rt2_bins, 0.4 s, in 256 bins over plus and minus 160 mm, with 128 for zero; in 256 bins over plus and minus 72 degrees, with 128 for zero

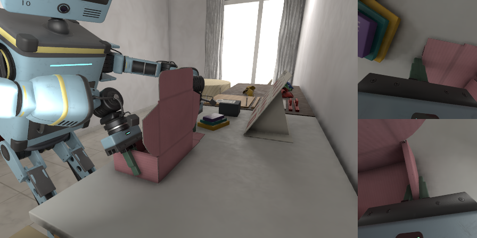R 535 -116 25, 46 0 -89, -1 -100 0, 9. L 536 290 12, -1 1 -100, 0 -100 -1, 0. Base. Camera 865 -516 331, -43 86 -30, 90 44 0

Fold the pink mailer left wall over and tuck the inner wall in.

0 128 128 128 128 128 128 255 128 124 146 128 128 128 253 128 128 128
